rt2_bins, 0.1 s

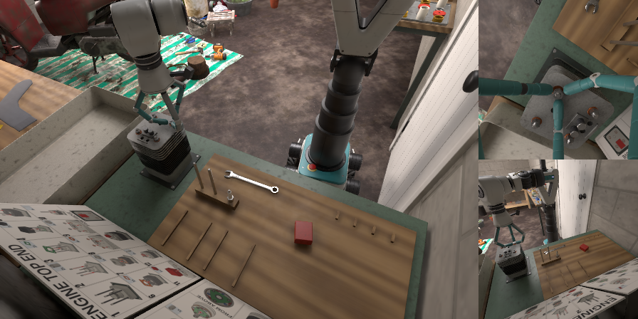R 470 -456 150, 0 0 -100, 99 -13 0, 17, tips 0 -15 167, 13 8 167, -13 8 167. Base. Camera 905 -74 662, -57 -25 -78, -32 94 -7

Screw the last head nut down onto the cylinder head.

0 128 128 128 128 128 171 230 128 128 128 128 128 128 128 128 128 128 128 128
